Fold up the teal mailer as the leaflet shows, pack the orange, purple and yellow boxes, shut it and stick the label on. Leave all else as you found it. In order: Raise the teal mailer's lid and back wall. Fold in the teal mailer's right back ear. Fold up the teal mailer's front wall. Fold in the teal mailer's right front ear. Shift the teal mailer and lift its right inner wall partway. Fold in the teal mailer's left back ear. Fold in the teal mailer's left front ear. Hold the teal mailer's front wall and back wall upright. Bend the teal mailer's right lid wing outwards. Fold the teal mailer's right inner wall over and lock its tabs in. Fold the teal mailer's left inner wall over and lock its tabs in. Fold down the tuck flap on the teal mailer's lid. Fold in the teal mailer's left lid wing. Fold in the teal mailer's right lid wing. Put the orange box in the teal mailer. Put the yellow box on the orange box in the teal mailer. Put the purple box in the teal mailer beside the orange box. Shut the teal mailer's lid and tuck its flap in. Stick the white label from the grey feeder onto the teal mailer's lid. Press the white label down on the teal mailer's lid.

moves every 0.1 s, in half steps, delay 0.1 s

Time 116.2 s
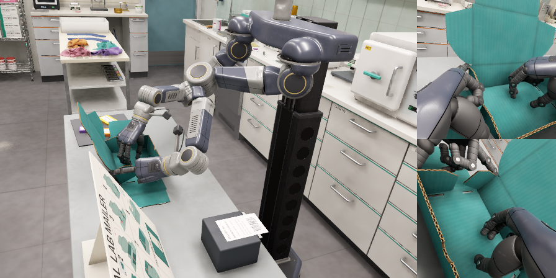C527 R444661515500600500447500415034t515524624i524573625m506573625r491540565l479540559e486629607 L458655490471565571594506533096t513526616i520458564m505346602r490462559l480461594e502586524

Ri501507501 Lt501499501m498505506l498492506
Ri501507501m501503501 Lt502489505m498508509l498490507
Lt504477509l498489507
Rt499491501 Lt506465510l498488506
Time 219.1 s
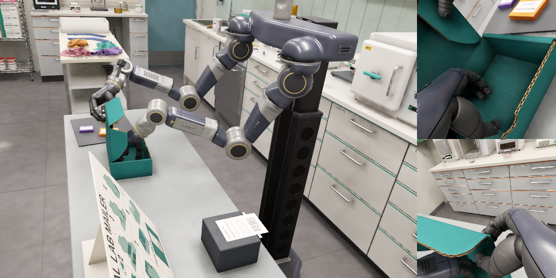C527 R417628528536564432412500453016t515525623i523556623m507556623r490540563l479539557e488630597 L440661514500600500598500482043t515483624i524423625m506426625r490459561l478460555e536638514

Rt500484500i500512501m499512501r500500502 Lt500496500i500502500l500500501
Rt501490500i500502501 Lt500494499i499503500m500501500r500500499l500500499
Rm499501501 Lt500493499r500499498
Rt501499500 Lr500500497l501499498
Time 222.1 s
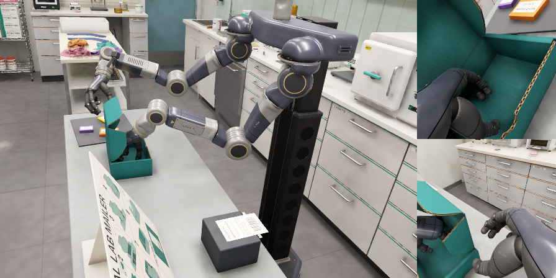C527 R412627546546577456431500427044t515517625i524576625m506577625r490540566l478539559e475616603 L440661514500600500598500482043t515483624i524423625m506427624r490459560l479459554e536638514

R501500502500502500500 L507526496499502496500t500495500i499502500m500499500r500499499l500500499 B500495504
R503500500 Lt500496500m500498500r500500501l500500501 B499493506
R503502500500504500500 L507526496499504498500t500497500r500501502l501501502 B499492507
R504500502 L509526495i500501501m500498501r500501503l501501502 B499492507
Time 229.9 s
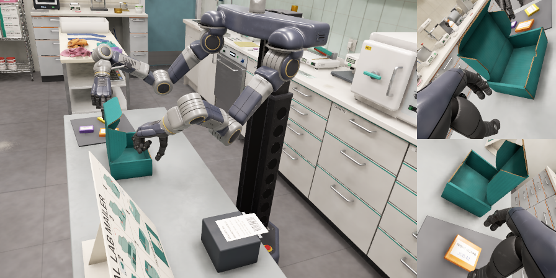C527 R408642567500600500519500402079t515500625i524594626m506595625r490540566l478539559e456625629 L465631477484599507589517458044t515482624i524424625m506423625r490459566l478461560e525625516

R504560499t501522499i499488500m500488499r500501498l501501498
R503548500t500504500i500498500m500497500r501500500l501500500
R503538500t499491499i500505499m500504500r500500501l500500501
R502530499
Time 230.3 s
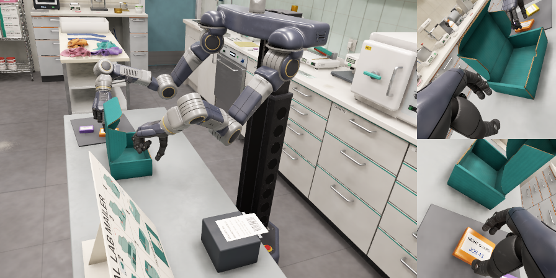C527 R408656567500600500519500402052t516517625i523584626m506585625r490540565l479540558e461630629 L465631477484599507589517458044t515482624i524424625m506423625r490459566l478461560e525625516

R503518500t500491499l500500501
hold
R501498502
hold
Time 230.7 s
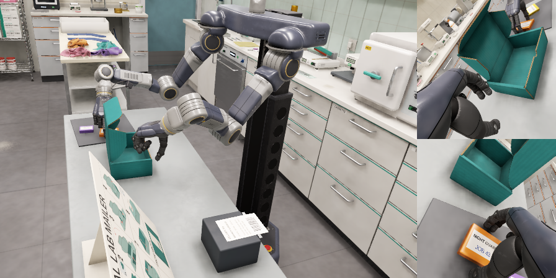C527 R408660567500600500519500402075t515501624i524592625m506592625r490540566l479539560e462631629 L465631477484599507589517458044t515482624i524424625m506423625r490459566l478461560e525625516

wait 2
Rt500505500i500495500m500495500
hold
Rt500505500i500495500m500495500
Rt500505500i500495500m500495500
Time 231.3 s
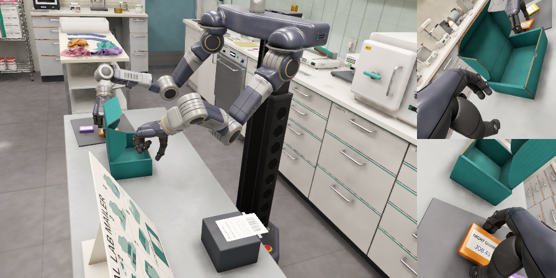C527 R408660567500600500519500402067t515505624i524588625m506588625r490540566l479539560e462631629 L465631477484599507589517458044t515482624i524424625m506423625r490459566l478461560e525625516

Rt500505500i500495500m500495500
Rt500505500i500495500m500495500
Rt500504500i500495500m500495500
Rt500504500i500495500m500495500
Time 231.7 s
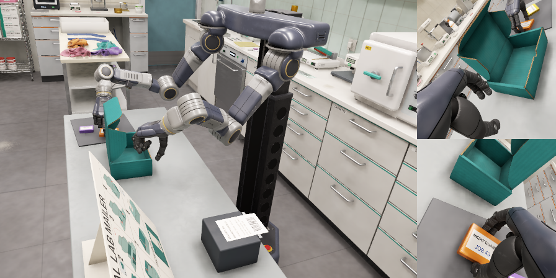C527 R408660567500600500519500402056t515510624i524582625m506582625r490540566l479539560e462631629 L465631477484599507589517458044t515482624i524424625m506423625r490459566l478461560e525625516

Rt500501500i500499500m500499500
Rt500507500i500498500m500498500r500500499l500500499
Rt500513499i500496500m500496499r500500497l501500497
Rt501516498i499494499m500494498
Rm500493498r500500497l501501497
Rt501515498i499491499m500491498r500500497l501500498
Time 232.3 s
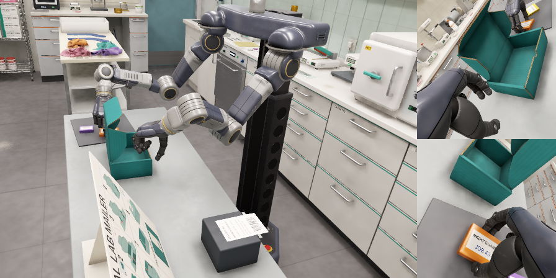C527 R408660567500600500519500402053t515512624i524581626m506581625r490540564l479539557e462631629 L465631477484599507589517458044t515482624i524424625m506423625r490459566l478461560e525625516

Rl500500498
Rr500500497l500500498
hold
R504480502m500492499r500501497l500501498
R507448502500504500500
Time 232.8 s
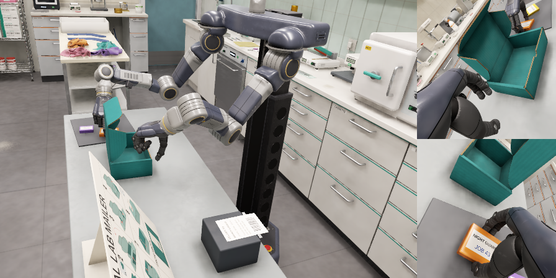C527 R408660567500600500519500402053t515512624i523580625m506580625r490540560l479540554e462631629 L465631477484599507589517458044t515482624i524424625m506423625r490459566l478461560e525625516

R511438504500514500500e494494508
R520452504500526500500r500501498l500501498
R527470506498534501500
R527482506498538501500
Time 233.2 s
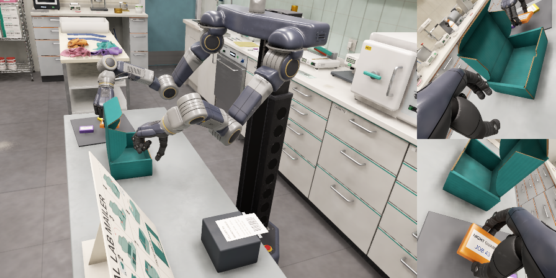C527 R410650567500600500509500400053t515512624i523580625m506580625r490541558l478541552e462631631 L465631477484599507589517458044t515482624i524424625m506423625r490459566l478461560e525625516

R527488506498536501500r500502499
R527490506498536501500
R527490506500536500500
R527490506499536498500
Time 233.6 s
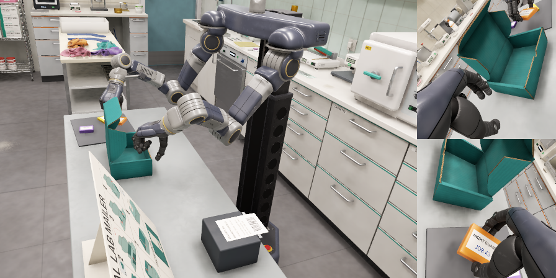C527 R416647568498600499481498402053t515512624i523580625m506580625r490543556l478542551e471637632 L465631477484599507589517458044t515482624i524424625m506423625r490459566l478461560e525625516

R527490506498536501500
R527490506498536501500
R527490503498534501500
R527490503500534500500
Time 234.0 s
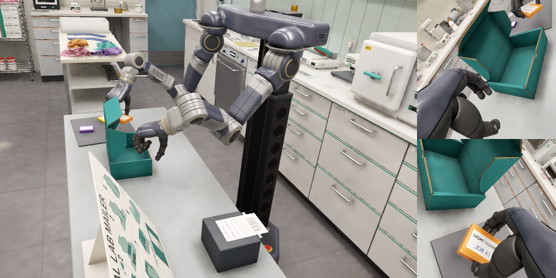C527 R421645570498600498454497411053t515512624i523580625m506580625r490543556l478542551e480642632 L465631477484599507589517458044t515482624i524424625m506423625r490459566l478461560e525625516

R527492503500536500500
R528492502498536501500
R530490501498536501500
R531490496500536500500
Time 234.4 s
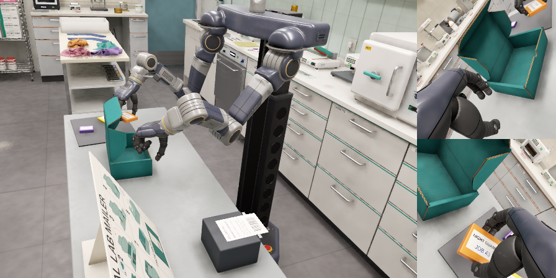C527 R427643570497600498432496427053t515512624i523580625m506580625r490543556l478542551e487644631 L465631477484599507589517458044t515482624i524424625m506423625r490459566l478461560e525625516

R530490492500536500500
R532492488500536500500
R536490477498536501500
R541490459498534501500
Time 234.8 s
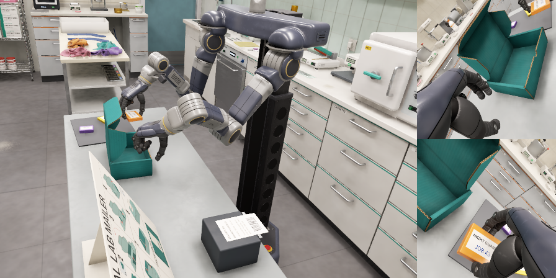C527 R433641568496600498414496449053t515512624i523580625m506580625r490543556l478542551e490645629 L465631477484599507589517458044t515482624i524424625m506423625r490459566l478461560e525625516

R541492438500526500500
R538498416500514500500e452480454
R536500405
R535500403
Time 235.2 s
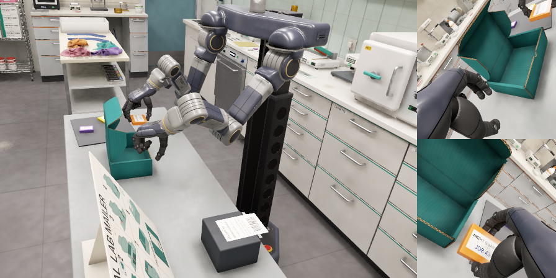C527 R442640555495600498406494466053t515512624i523580625m506580625r490543556l478542551e483643621 L466631477484599507589517458044t515482624i524424625m506423625r490459566l478461560e525625516

R535498400499500498500
R534498402
R521502405
R499506408
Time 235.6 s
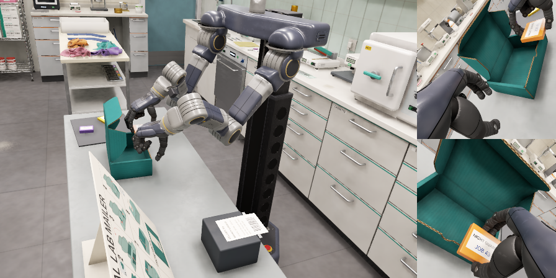C527 R449640533495600499406495467053t515512624i523580625m506580625r490543556l478542551e477636606 L465631477484599507589517458044t515482624i524424625m506423625r490459566l478461560e525625516

R480508414
R467512420
R467528435
R477550459
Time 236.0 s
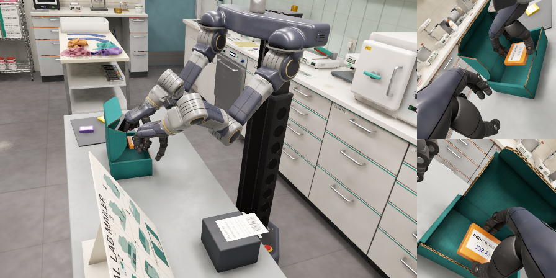C527 R446642513495600499406495467053t515512624i523580625m506580625r490543556l478542551e474628593 L466631477484598507589517458044t515482624i524424625m506423625r490459566l478461560e525625516

R487562482
R496564498
R498554504e503512516
R500542503
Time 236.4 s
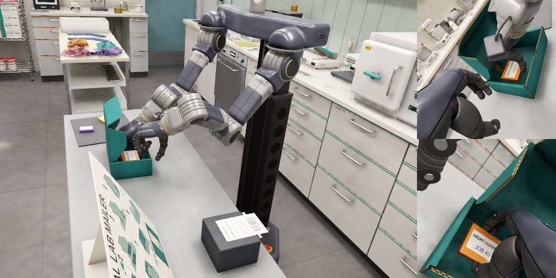C527 R443654506495600499406495467053t515512624i523580625m506580625r490543556l478542551e476628592 L466631477484598507589517458044t515482624i524424625m506423625r490459566l478461560e525625516

R500526503
hold
hold
hold
